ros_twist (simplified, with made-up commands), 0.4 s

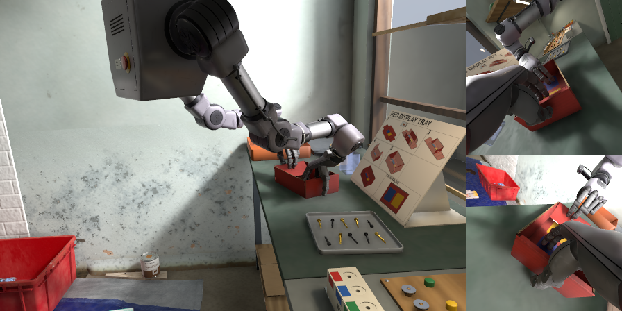R 520 -34 17, -14 2 -99, -1 100 2, 69, tips 15 4 124, 24 89 125, 5 86 124, -11 40 66, -27 38 59. L 547 145 56, -6 -33 -94, 7 94 -33, 21, tips 16 -31 122, 22 -66 124, 5 -68 124, -11 -40 62, -27 -38 56. Base. Camera -312 -893 450, 49 84 -25, 85 -52 -5

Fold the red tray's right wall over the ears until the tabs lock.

right_twist: {linear: {x: 0.000, y: 0.000, z: 0.000}, angular: {x: 0.00, y: 0.00, z: 0.00}}
right_gripper: {position: 0.077}
right_thumb: {thumb_x: 0.000, thumb_y: 0.000, thumb_z: 0.000}
right_index: {index_x: 0.000, index_y: 0.000, index_z: 0.000}
right_middle: {middle_x: 0.000, middle_y: 0.003, middle_z: -0.001}
right_ring: {ring_x: 0.000, ring_y: 0.000, ring_z: 0.000}
right_little: {little_x: 0.000, little_y: 0.000, little_z: 0.000}
left_twist: {linear: {x: 0.000, y: 0.001, z: -0.028}, angular: {x: 0.54, y: -0.04, z: 0.00}}
left_gripper: {position: 0.013}
left_thumb: {thumb_x: -0.001, thumb_y: -0.001, thumb_z: 0.000}
left_index: {index_x: 0.000, index_y: 0.000, index_z: 0.000}
left_middle: {middle_x: 0.000, middle_y: -0.002, middle_z: 0.001}
left_ring: {ring_x: 0.000, ring_y: -0.001, ring_z: 0.003}
left_little: {little_x: 0.000, little_y: -0.001, little_z: 0.003}
cmd_vel: {linear: {x: 0.000, y: 0.000}, angular: {z: 0.000}}
